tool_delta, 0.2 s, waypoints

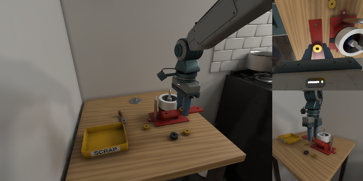R 167 292 463, 1 100 0, -22 0 98, 34. Camera 407, -1 41 91, 100 4 0

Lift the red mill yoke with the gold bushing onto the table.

R501455537500500500489
